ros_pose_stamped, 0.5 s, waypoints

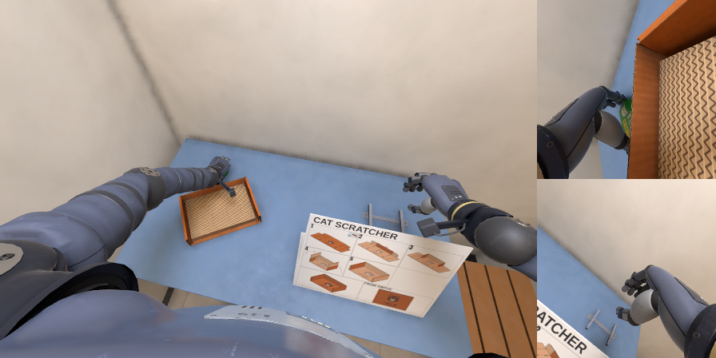R 455 -281 344, 29 6 -96, 94 18 29, 31, tips 14 24 124, 21 69 125, 4 70 125, -13 70 122, -27 73 110. L 621 344 15, 17 42 -89, -95 32 -3, 96, tips 15 9 124, 21 -102 126, 4 -103 125, -13 -103 122, -28 -102 104. Base. Head 12 57. Camera 118 14 849, 53 11 -84, 21 -98 0
right_pose: {position: {x: 0.4551, y: -0.2812, z: 0.3443}, orientation: {x: 0.629, y: 0.763, z: 0.116, w: 0.093}}
right_gripper: {position: 0.0306}
right_thumb: {thumb_x: 0.0145, thumb_y: 0.0240, thumb_z: 0.1244}
right_index: {index_x: 0.0206, index_y: 0.0693, index_z: 0.1252}
right_middle: {middle_x: 0.0044, middle_y: 0.0699, middle_z: 0.1254}
right_ring: {ring_x: -0.0127, ring_y: 0.0702, ring_z: 0.1218}
right_little: {little_x: -0.0273, little_y: 0.0726, little_z: 0.1096}
left_pose: {position: {x: 0.6206, y: 0.3440, z: 0.0155}, orientation: {x: -0.571, y: 0.787, z: 0.123, w: 0.199}}
left_gripper: {position: 0.0960}
left_thumb: {thumb_x: 0.0146, thumb_y: 0.0091, thumb_z: 0.1239}
left_index: {index_x: 0.0212, index_y: -0.1017, index_z: 0.1256}
left_middle: {middle_x: 0.0039, middle_y: -0.1028, middle_z: 0.1253}
left_ring: {ring_x: -0.0126, ring_y: -0.1033, ring_z: 0.1218}
left_little: {little_x: -0.0281, little_y: -0.1021, little_z: 0.1036}
base: {forward: 0.0000, left: 0.0000, turn_left: 0.000}
head: {pan: 0.209, tilt: 1.000}

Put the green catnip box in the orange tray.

right_pose: {position: {x: 0.4551, y: -0.2808, z: 0.3443}, orientation: {x: 0.629, y: 0.763, z: 0.116, w: 0.093}}
right_gripper: {position: 0.0307}
right_index: {index_x: 0.0205, index_y: 0.0694, index_z: 0.1252}
right_middle: {middle_x: 0.0045, middle_y: 0.0693, middle_z: 0.1255}
right_ring: {ring_x: -0.0126, ring_y: 0.0700, ring_z: 0.1220}
right_little: {little_x: -0.0272, little_y: 0.0728, little_z: 0.1096}
left_pose: {position: {x: 0.6210, y: 0.3437, z: 0.0143}, orientation: {x: -0.571, y: 0.787, z: 0.122, w: 0.201}}
left_gripper: {position: 0.0741}
left_thumb: {thumb_x: 0.0146, thumb_y: -0.0044, thumb_z: 0.1245}
left_index: {index_x: 0.0212, index_y: -0.0927, index_z: 0.1256}
left_middle: {middle_x: 0.0039, middle_y: -0.0905, middle_z: 0.1252}
left_ring: {ring_x: -0.0126, ring_y: -0.0919, ring_z: 0.1218}
left_little: {little_x: -0.0271, little_y: -0.0931, little_z: 0.1076}
